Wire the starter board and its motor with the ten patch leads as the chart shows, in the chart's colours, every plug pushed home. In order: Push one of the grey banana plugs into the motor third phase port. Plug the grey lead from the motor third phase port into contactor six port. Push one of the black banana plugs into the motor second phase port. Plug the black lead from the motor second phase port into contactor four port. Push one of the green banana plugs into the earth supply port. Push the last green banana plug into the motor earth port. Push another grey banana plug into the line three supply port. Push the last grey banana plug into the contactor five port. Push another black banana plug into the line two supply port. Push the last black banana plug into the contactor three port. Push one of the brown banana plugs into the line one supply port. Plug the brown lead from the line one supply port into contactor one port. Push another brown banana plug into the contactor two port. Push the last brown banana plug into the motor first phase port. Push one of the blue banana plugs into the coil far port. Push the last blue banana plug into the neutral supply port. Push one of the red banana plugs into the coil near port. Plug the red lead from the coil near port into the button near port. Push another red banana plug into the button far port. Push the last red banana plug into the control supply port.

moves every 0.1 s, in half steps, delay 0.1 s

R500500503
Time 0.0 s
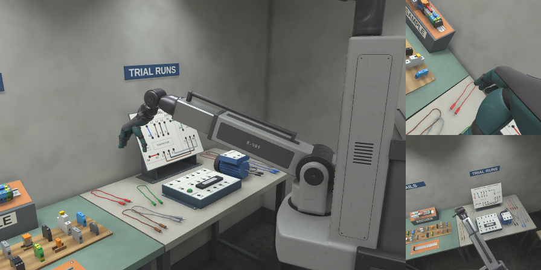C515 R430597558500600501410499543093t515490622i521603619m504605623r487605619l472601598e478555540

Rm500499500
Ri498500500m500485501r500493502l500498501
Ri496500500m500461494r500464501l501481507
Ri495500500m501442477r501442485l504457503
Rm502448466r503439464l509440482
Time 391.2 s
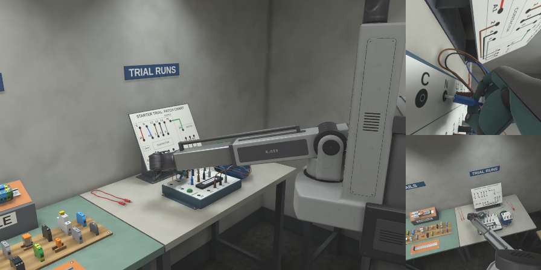C515 R480650623573563525487477597000t517540604i521550601m507533570r492529564l483531557e473618576

hold
hold
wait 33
R493500498503500503500
R487500493504502505500
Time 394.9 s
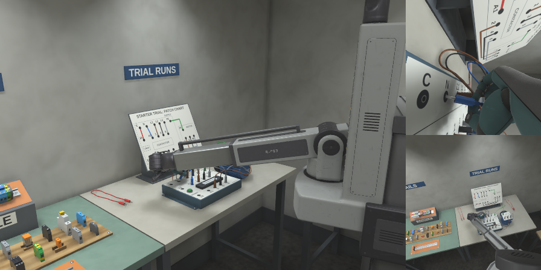C515 R480651623573563525487477597000t517540604i521550601m507533570r492529564l483531557e472618576

R484500493502502506500
R483500495499500508500
R483504495496500511500t501504498i500496498
R486506496496500508500t501505497
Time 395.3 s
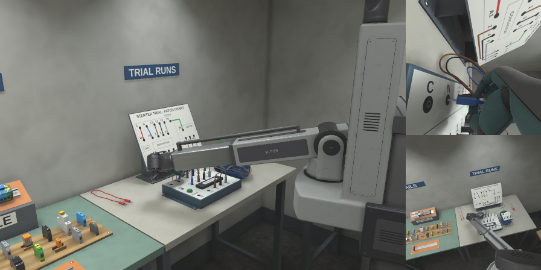C515 R477650621570566525489476596000t517540604i521550601m507533570r492529564l483531557e471617574

R492504499498500504500t502506497i500495497
R496502501t502506496
hold
Ri501495496
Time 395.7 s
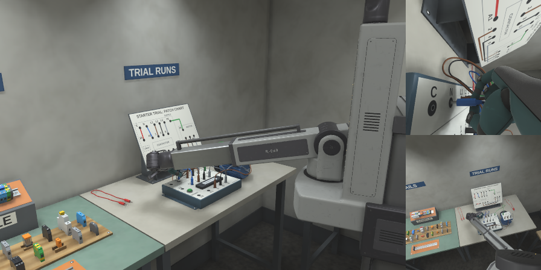C515 R475651620568570524490477597000t516541604i521549602m507532569r492529564l483531557e470616574

Ri501495496
R498500501t503503498i500499498m500500503r499500502l500500502
R498498501t503496500i499507501m499502511r499500507l500501508
R496494498t502492502i498513503m499504516r499502512l500501512
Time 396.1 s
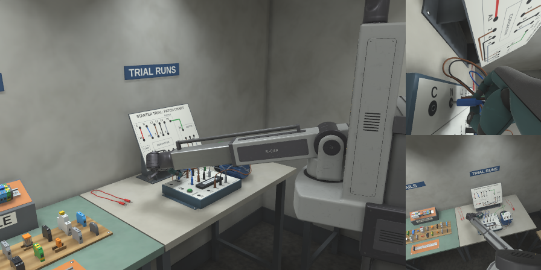C515 R475651620568570524490477597000t515541604i520550602m507532569r492529564l483531557e470616574

R492490493500500497500t502490502i498514503m499504515
R491486492t502493501i499508502m499504511r500502506l500501506
R492488493500500497500t501497499m499503508
R496492498t501500498m500503506r500500502l500501502
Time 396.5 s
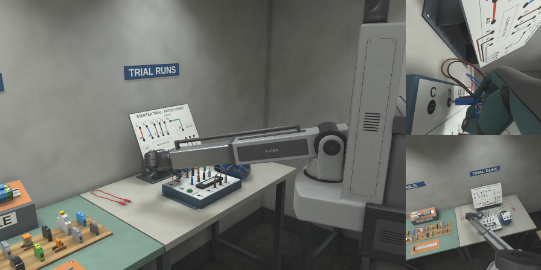C515 R473649619569569524490477597003t517531606i518564605m506536584r491531576l482531568e468615573

Rt500501499m500502504r500500501l500501502
Rm500501501
hold
Rm500499499
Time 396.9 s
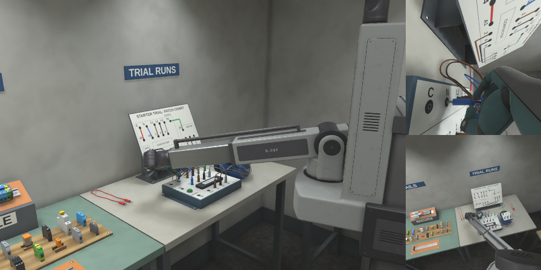C515 R473648618569568524489476597005t518531604i518564605m506538590r492532578l482532570e468614572

Rm500499499
Rt500504499i500497499m500499498
R501500502t500505500i500495499m500499498
R503500503
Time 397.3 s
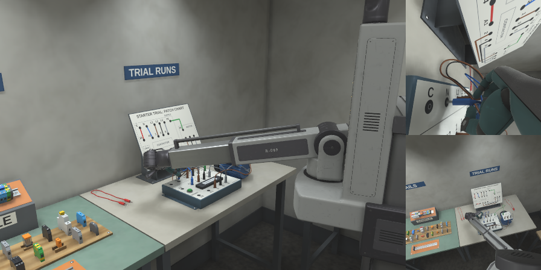C515 R473648618569568524489476597002t518533604i518562605m506537588r492532578l482532570e468614572

Rt500503500i501495499
Rt500497500i501495499
hold
Ri500496499
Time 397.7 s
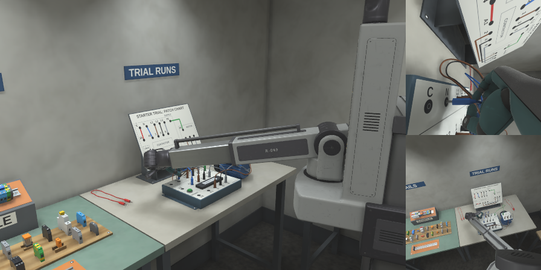C515 R473648619569568524489477597000t517534604i519556603m506536587r492532578l482532570e468614572

Ri500496499
Ri501496499
Ri501496499
Rt500503499i500498499
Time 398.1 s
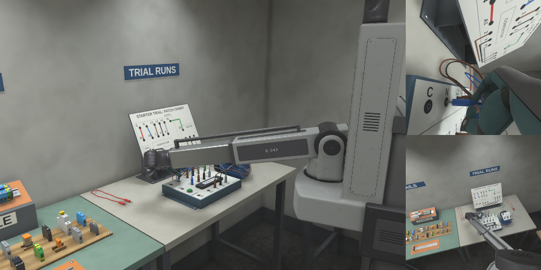C515 R473648619569568524489476597000t517532604i520553603m506536586r492532578l482532570e468614572

Rt501508497i501495496m500499498r500499497l501499498
Rt501514493i502490492m500498496r500499496l502499496
Rt502517491i503487490m500498496r500499496
Rt502513492i502489492m500498496r500499496l502499496
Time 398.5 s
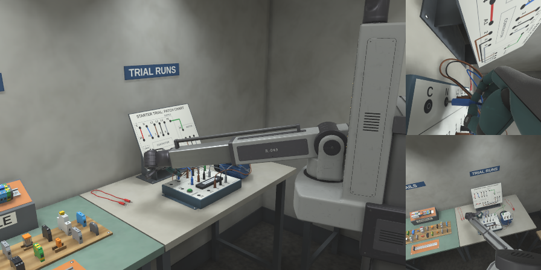C515 R473648619569568524489477597000t517537603i521550601m506535583r492531576l482531568e468614572

Rt502511494i502491494m500498496r500499496l501499496
Rt502507497i501495497m500499496r500499496
Ri501494496m500499496r500499496l501499496
Ri501495496m501499496r500499496l501500496
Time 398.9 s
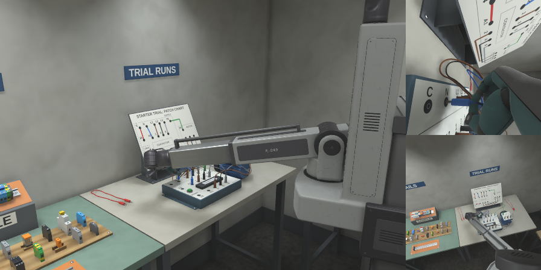C515 R473648619569568524489477597000t516539603i520549601m506533579r492530572l483530563e468614572

Ri501494496m501499496r500499496
Rt502509495i501493494m500499496r500499496
R501504502t502508496i501493495m500500496r500499496l500500498
R501510502t503510494i502492494r500500496
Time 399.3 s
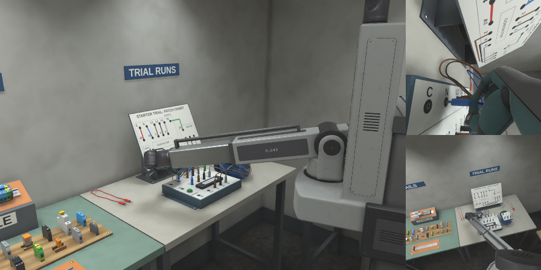C515 R473648619569568524489476597000t516539603i521549601m507532574r492528568l484530559e468614572

R498512501t503511493i502490492m500501498l500501499
R498514501t503513492i502489491m500501498r500500497
R500514503t503514491i503488490r500500497
R500516503t503516490i503487489
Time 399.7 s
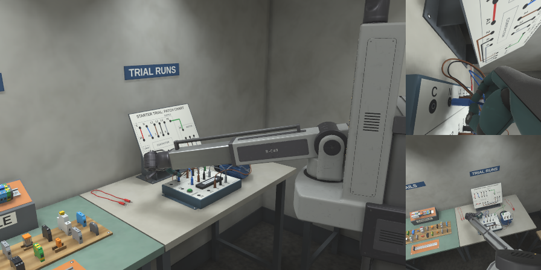C515 R473649619569568524489476597000t516540603i520549601m507532571r492529565l483531557e468615572

R498518501
R498518501l501500500
R498518501
R498520501t505514491
